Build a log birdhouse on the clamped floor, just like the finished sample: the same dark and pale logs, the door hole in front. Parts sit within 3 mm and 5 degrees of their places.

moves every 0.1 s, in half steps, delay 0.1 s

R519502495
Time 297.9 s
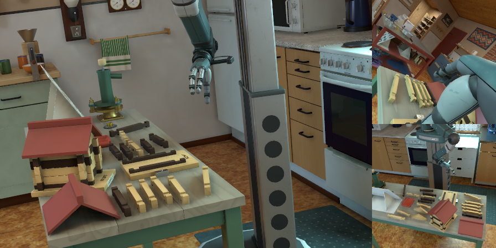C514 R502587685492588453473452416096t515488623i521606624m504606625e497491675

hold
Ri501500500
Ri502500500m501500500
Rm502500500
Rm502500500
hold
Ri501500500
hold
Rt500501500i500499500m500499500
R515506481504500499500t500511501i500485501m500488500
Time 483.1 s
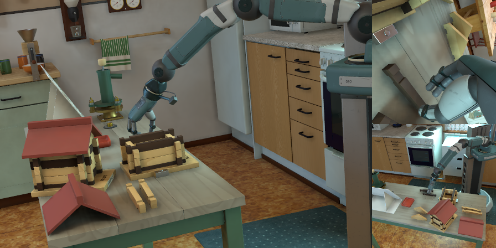C514 R451620719506589546405519476026t515526625i524567625m506567625e544522676

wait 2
R498502497
R495502496
hold
R499504498
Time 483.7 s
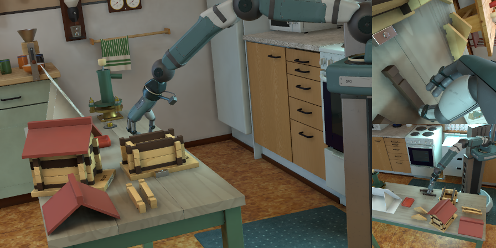C514 R450620719506589546405519476026t515526625i524567625m506567625e543522676

hold
hold
R504524502
R507544502t500506500i500495500m500495500
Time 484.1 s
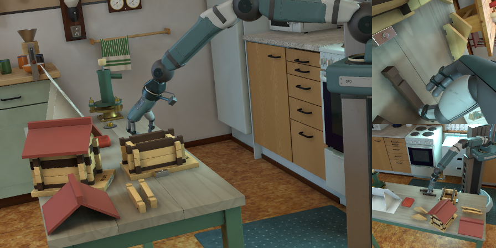C514 R450621719506589546405519476026t515526625i524567625m506567625e543523676

R505554504
R501544502t500506500i500495500m500495500
R500528500t500505500i500495500m500495500
Rt500505500i500495500m500495500
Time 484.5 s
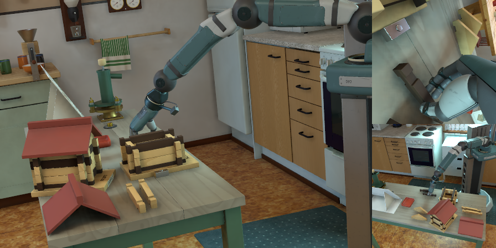C514 R451630719506589546405519476015t515532625i524562625m506562625e542530677

Rt500502499i500499499m500499499
Rt501507498i500499499m500499499
Rt501511496i499497498m500497498
Rt501511497i499495499m500495498
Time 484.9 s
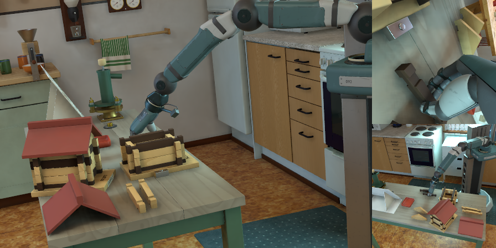C514 R451631719506589546405519476013t515533625i524561625m506561625e542530677

R500498500
R502470499m500494498
R502434493
R510402477500500503500
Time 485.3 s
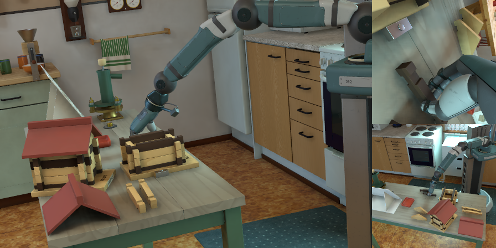C514 R451626719506589546405519476012t515534624i524561626m507561625e543524676

R517386457498500507500
R527390434497500510500
R538402415496500511500
R547424400495500514500
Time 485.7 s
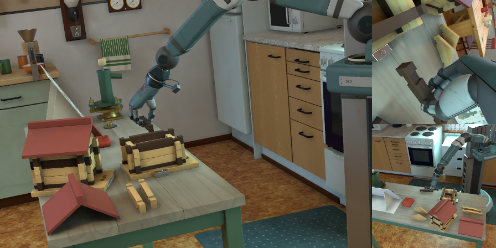C514 R455604708501589545404513476012t515534624i524561626m507561626e551498669

R555440391494500515500
R564462387492500516500
R567482390491498515500
R557518410491498512500
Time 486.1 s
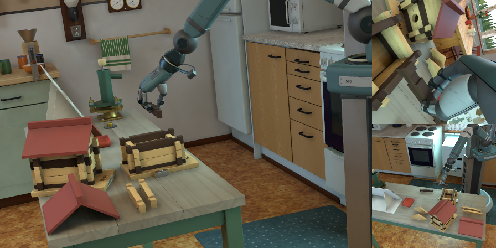C514 R467592685489591541403500475012t515534624i524561626m507561626e562481658

R542548434493500511500
R526562462
R511556481498500501500
R502536493
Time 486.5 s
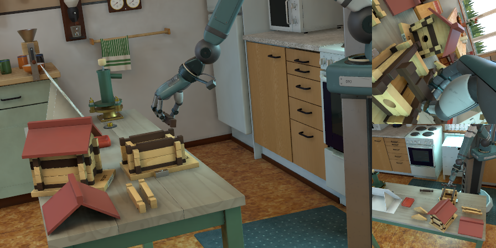C514 R475601674483591537404493474012t515534624i524561626m507561626e560483656

hold
R502504499500500500500
hold
hold
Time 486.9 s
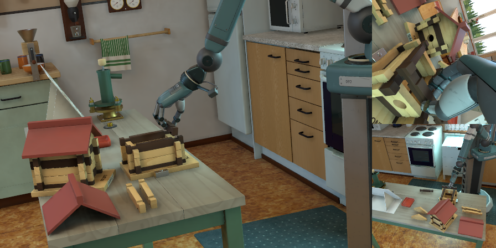C514 R475604673483591537404493474012t515534624i524561626m507561626e559484656

R500504500499498493500
R500506500500496487500
R500508500
R500510500
